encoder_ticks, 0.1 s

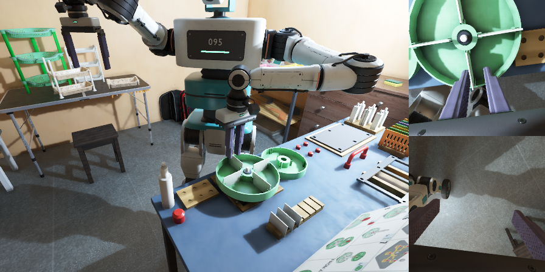R joints 113 -5 67 122 57 98 57, 182 -487 342, 0 0 -100, 0 -100 0, 128. L joints 83 34 -94 126 -100 87 136, 324 101 103, 0 0 -100, 69 -72 0, 25. Torso joints 394. Base. Camera 927 127 517, -85 -18 -50, -21 98 0
3338,1987,2805,3430,2692,3159,2691,128,2989,2440,974,3480,911,3033,3591,25,394,0,0,2048

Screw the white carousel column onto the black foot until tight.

3338,1988,2805,3430,2692,3159,2691,128,3014,2370,1005,3389,957,3057,3567,55,394,0,0,2048
